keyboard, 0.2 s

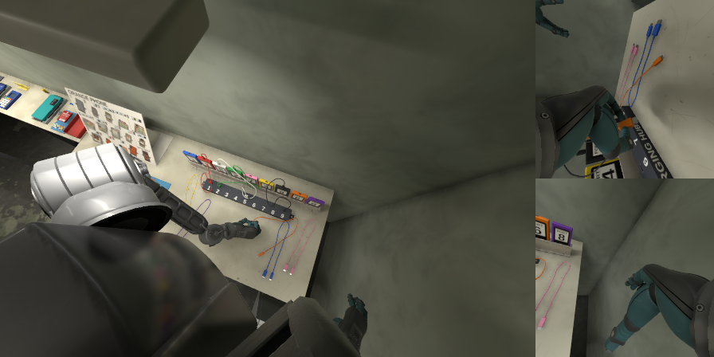R 231 714 -212, -1 100 -1, 80 1 60, 96, tips 15 -12 123, 21 106 124, 4 106 125, -13 107 122. L -65 879 83, 27 75 60, -89 -4 46, 4, tips 18 -33 106, 18 -59 109, 7 -45 62, -10 -43 56. Base. Camera 972, 0 95 31, 100 0 0

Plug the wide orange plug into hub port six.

L> d1 r3 w22 i6 q2 l4 x4 thumb 0 3 1 index -1 -2 1 ring 0 -1 -1
